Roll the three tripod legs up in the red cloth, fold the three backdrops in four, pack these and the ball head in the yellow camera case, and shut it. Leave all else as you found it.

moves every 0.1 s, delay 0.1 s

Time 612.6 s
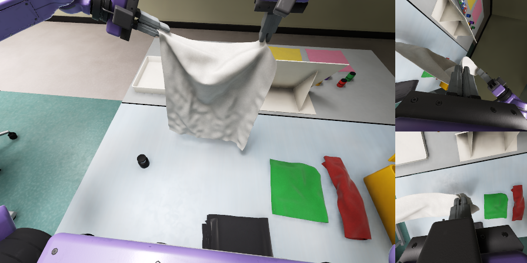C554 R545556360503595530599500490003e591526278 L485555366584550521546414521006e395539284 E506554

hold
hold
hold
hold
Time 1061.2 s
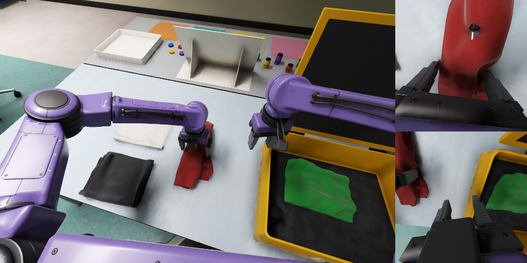C554 R553622322500600500600500508046e621555274 L502658337500600500596500473094e427574313 E506554

L500506500
hold
L500502500
hold
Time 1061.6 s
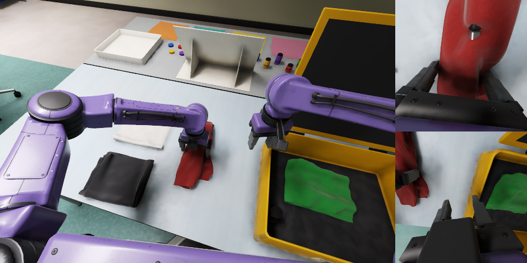C554 R553622322500600500600500508046e621555274 L502661337500600500596500473094e427575313 E506554

hold
hold
hold
L500500500500500500497
L500500500500500500496
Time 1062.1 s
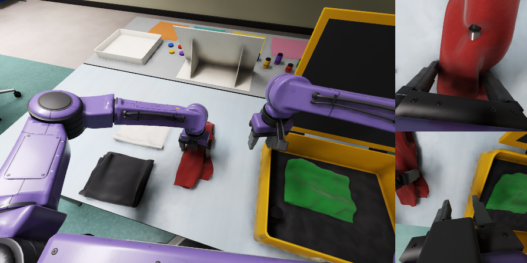C554 R553622322500600500600500508046e621555274 L502661338500600500596500473094e427575313 E506554

hold
L500500500500500500497
hold
L500500500500500500497
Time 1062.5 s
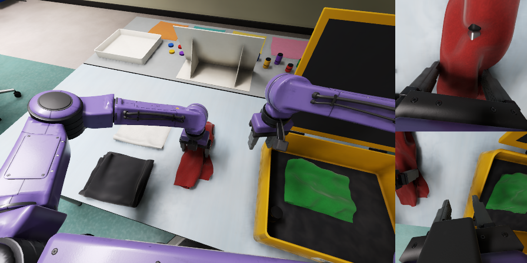C554 R553622322500600500600500508046e621555274 L502661338500600500596500473087e427575313 E506554

hold
L500500500500500500497
hold
L500500500500500500497
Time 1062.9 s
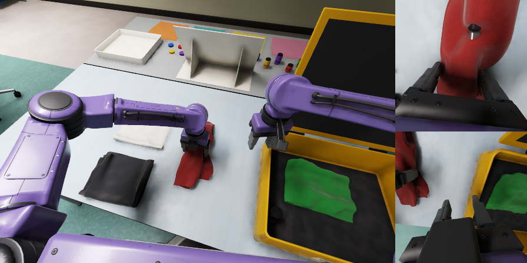C554 R553622322500600500600500508046e621555274 L502661338500600500596500473081e427575313 E506554

hold
L499500500500500500497
hold
L499500500500500500497
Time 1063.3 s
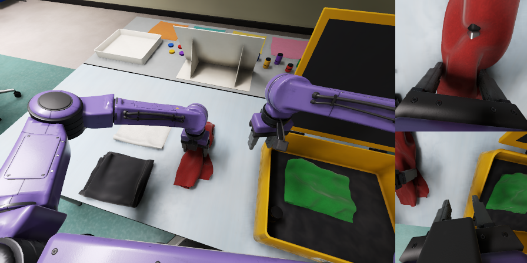C554 R553622322500600500600500508046e621555274 L502661338500600500596500473075e427575313 E506554

L500500500
L500500500500500500497
hold
L500500500500500500497
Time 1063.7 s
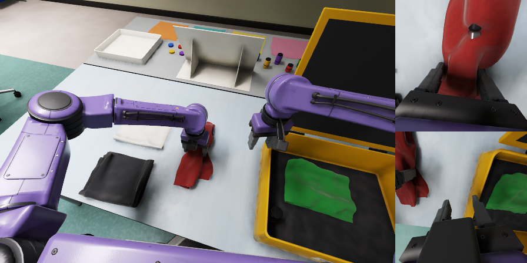C554 R553622322500600500600500508046e621555274 L502661338500600500596500472069e427575313 E506554

hold
L500500500500500500497
hold
L500500500500500500497
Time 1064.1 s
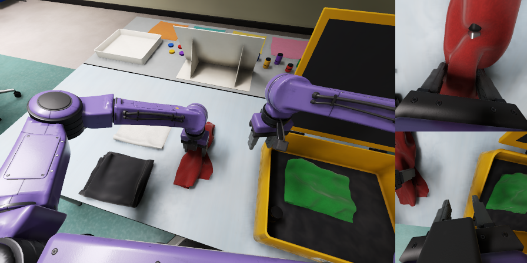C554 R553622322500600500600500508046e621555274 L502661338500600500596500472064e427575313 E506554

hold
L500500500500500501497
hold
L500500500500500500497
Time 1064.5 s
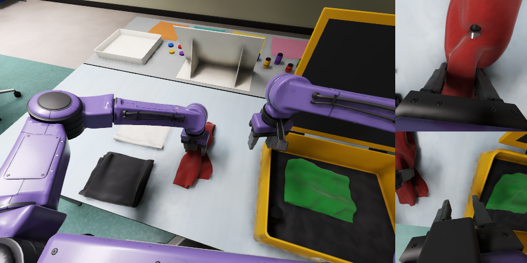C554 R553622322500600500600500508046e621555274 L502661338500600500596500472058e427575313 E506554

hold
L500501500500500500497
R500500500
L500501499500500500497
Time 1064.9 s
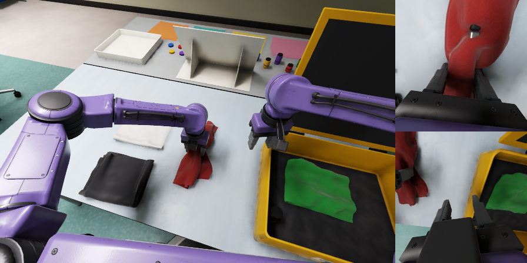C554 R553622322500600500600500508046e621555274 L502661338500600500596500472053e427575313 E506554

hold
L500501500500500500497
hold
hold
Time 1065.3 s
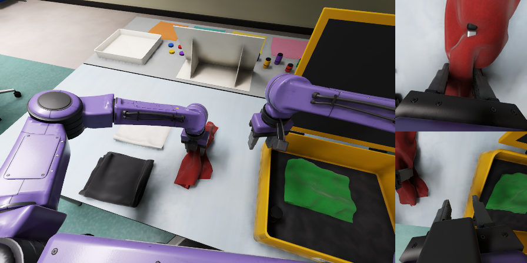C554 R553622322500600500600500508046e621555274 L502661338500600500596500472048e427575313 E506554

hold
L500500500500500500497
L500500500500500500496
L499501500
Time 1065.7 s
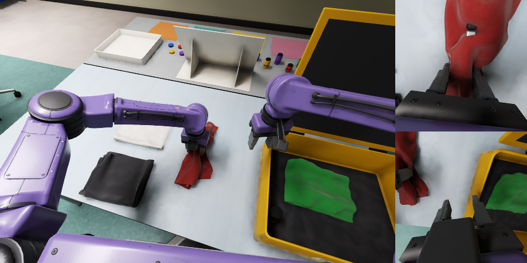C554 R553622322500600500600500508046e621555274 L502660338500600500596500472045e427575313 E506554

L499501500500500500497
hold
hold
L500501499499500501497
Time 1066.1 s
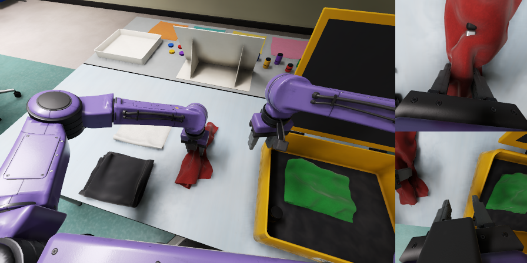C554 R553622322500600500600500508046e621555274 L502660338501600500596499472043e427575313 E506554

hold
L500501499500500501497
L500501500500500500500
hold
